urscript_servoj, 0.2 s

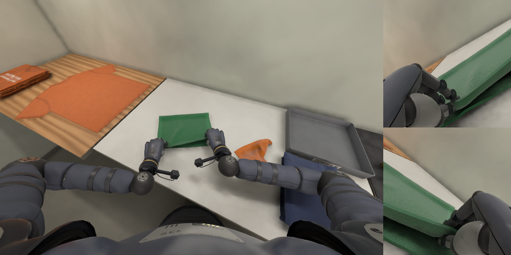R joints 36 42 -80 123 -29 -69 88, 490 -78 28, 55 14 -82, 82 9 56, 0, tips 13 40 125, 19 53 126, 4 51 126, -12 49 122, -28 51 110. L joints 49 49 -104 132 -33 -86 105, 437 133 27, 56 -7 -83, -83 -2 -56, 0, tips 16 -48 123, 28 -55 127, 5 -48 123, -12 -50 122, -28 -51 109. Torso joints 662. Base. Head 0 52. Camera 126 0 567, 62 0 -78, 0 -100 0
servoj([0.6209, 0.7293, -1.3968, 2.1456, -0.5050, -1.1958, 1.5446]) # right
rq_move(255) # right
set_thumb([0.013, 0.040, 0.125]) # right
set_index([0.019, 0.053, 0.126]) # right
set_middle([0.004, 0.051, 0.126]) # right
set_ring([-0.012, 0.049, 0.122]) # right
set_little([-0.028, 0.051, 0.110]) # right
servoj([0.8581, 0.8473, -1.8176, 2.3029, -0.5706, -1.5084, 1.8331]) # left
rq_move(255) # left
set_thumb([0.016, -0.048, 0.123]) # left
set_index([0.028, -0.055, 0.127]) # left
set_middle([0.005, -0.048, 0.123]) # left
set_ring([-0.012, -0.050, 0.122]) # left
set_little([-0.028, -0.051, 0.109]) # left
set_torso([0.662])
set_base([0.000, 0.000, 0.0000])
set_head([0.0000, 0.9007])

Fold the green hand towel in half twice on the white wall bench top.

servoj([0.6768, 0.7307, -1.3692, 2.1755, -0.2712, -1.2309, 1.4637]) # right
rq_move(245) # right
set_thumb([0.015, 0.040, 0.124]) # right
set_index([0.021, 0.054, 0.125]) # right
set_middle([0.004, 0.054, 0.125]) # right
set_ring([-0.012, 0.054, 0.122]) # right
set_little([-0.028, 0.056, 0.110]) # right
servoj([0.8996, 0.8681, -1.7628, 2.3458, -0.3548, -1.4740, 1.7851]) # left
rq_move(237) # left
set_thumb([0.015, -0.037, 0.125]) # left
set_index([0.021, -0.056, 0.126]) # left
set_middle([0.004, -0.055, 0.126]) # left
set_ring([-0.012, -0.057, 0.122]) # left
set_little([-0.028, -0.056, 0.109]) # left
set_base([0.000, 0.000, -0.0004])
